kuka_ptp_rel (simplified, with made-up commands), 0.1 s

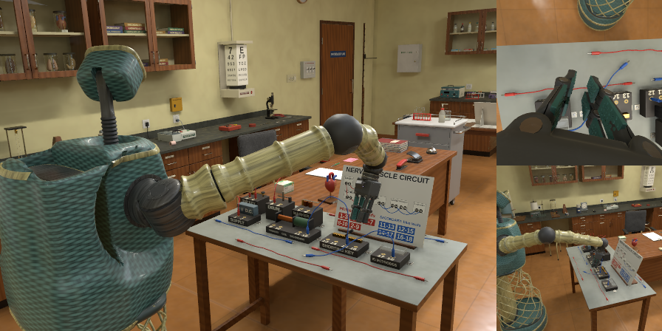R joints 117 39 38 73 -46 -82 33, 829 -399 205, -29 11 -95, 33 94 1, 22. Torso joints 680. Base. Camera -622 -1145 817, 72 65 -24, 66 -75 -4

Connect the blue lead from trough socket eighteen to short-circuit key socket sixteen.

PTP_REL {A1 -1.22, A2 -0.80, A3 0.41, A4 -0.65, A5 2.78, A6 -0.98, A7 2.37}
